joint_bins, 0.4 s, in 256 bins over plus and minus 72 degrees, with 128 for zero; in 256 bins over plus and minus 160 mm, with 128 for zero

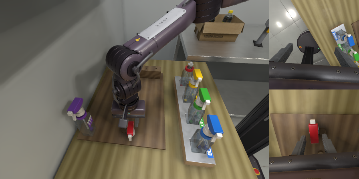R joints 65 49 -81 42 -71 -3 -140, 532 -494 91, 0 0 -100, 65 -76 0, 42. L joints 147 -8 -135 99 -28 48 -159, 441 -51 385, 0 0 -100, 0 -100 0, 110. Torso joints 918. Base. Camera 723 -285 562, -52 -49 -70, -67 74 -2

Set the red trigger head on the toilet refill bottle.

128 127 128 127 129 128 127 97 128 128 128 128 128 128 128 255 128 128 128 128
